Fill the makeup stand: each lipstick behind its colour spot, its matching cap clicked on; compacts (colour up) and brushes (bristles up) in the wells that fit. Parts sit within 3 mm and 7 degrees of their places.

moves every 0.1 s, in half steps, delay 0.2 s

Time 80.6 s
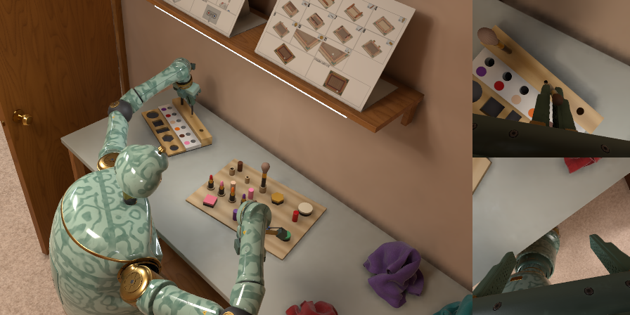C541 R526805480501600500533500406110e514769410 L467820702518594529583501444007e405792644

L499500498500498500500
hold
L500498500
hold
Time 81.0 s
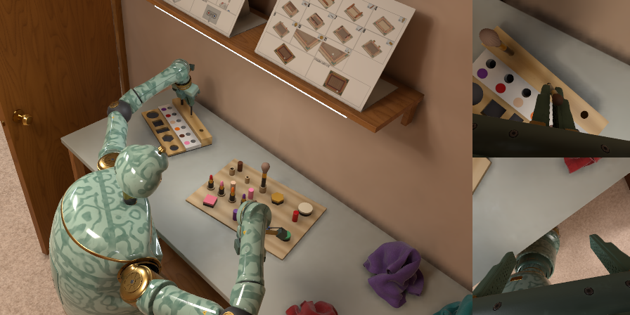C541 R526805480501600500533500406110e514768410 L467821703517594529583502445007e404792644

hold
L498502501
L498506501501502502500
L498510501
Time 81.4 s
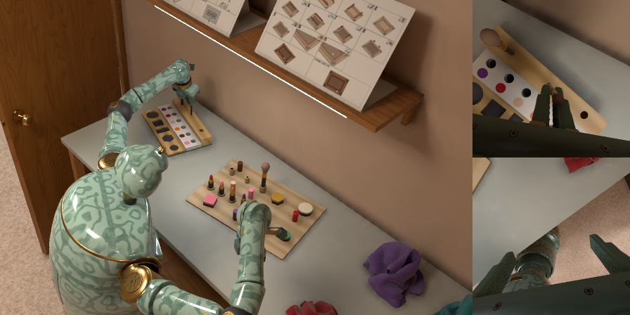C541 R526805480501600500533500406110e514768410 L467821703517594529583502445007e405792644

L500510500500500500500
L499510498
L499512498
L497512500
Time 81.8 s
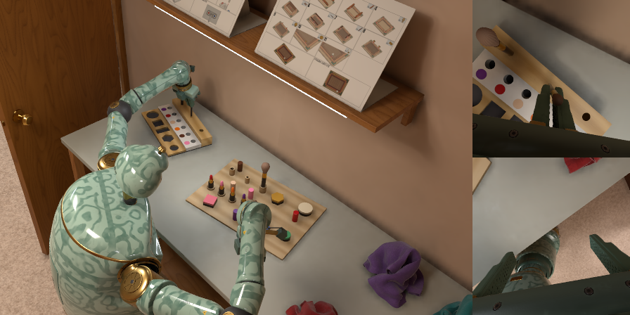C541 R526805480501600500533500406110e514768410 L467824703517594529583502444006e404793644

L498510501
L498512501
L498512501
L497512500
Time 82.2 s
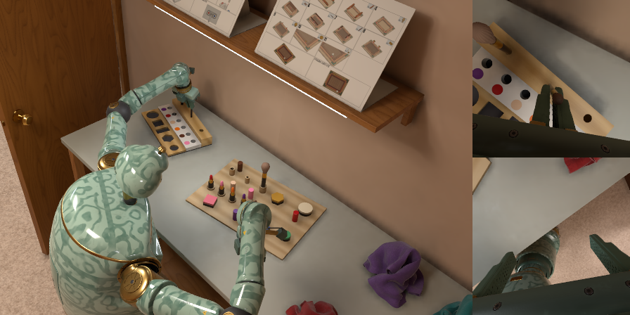C541 R526805479501600500533500406110e514768410 L467826703518594529583502444006e403793644

L497510500
L497510500
L498510501
L498512501
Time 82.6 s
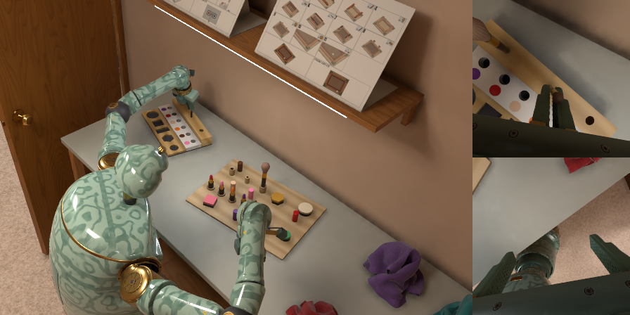C541 R526805479501600500533500406110e514768410 L467828703518594529583502444006e403794643

L497512500
L497512500
L497510500
L497512500
